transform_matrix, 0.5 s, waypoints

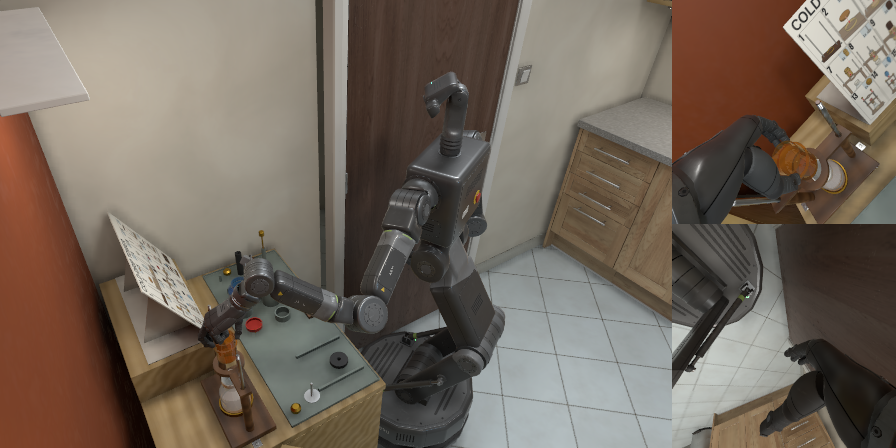R 91 -197 717, -81 -41 -42, 54 -26 -80, 96, tips 15 -12 123, 21 106 124, 4 106 125, -13 107 122, -28 104 102. L 261 747 1073, 0 0 -100, -66 -75 0, 46, tips 16 -16 124, 24 -78 125, 6 -78 125, -10 -43 56, -22 -42 51. Base. Camera -422 1314 2055, 42 -68 -59, -85 -53 0
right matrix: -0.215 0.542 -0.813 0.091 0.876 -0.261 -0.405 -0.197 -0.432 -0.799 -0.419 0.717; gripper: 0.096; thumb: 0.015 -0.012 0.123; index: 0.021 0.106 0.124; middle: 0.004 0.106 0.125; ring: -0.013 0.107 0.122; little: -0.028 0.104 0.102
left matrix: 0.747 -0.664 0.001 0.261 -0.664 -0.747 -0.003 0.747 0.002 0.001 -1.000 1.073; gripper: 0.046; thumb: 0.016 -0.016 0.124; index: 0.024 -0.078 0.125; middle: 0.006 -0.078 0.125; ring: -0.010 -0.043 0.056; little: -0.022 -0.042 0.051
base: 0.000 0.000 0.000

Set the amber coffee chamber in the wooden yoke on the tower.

right matrix: -0.215 0.541 -0.813 0.091 0.876 -0.260 -0.405 -0.196 -0.431 -0.800 -0.418 0.717
left matrix: 0.753 -0.658 0.002 0.260 -0.658 -0.753 -0.004 0.748 0.004 0.002 -1.000 1.040; gripper: 0.032; thumb: 0.016 -0.039 0.119; index: 0.023 -0.066 0.124; middle: 0.006 -0.066 0.122; little: -0.021 -0.041 0.051
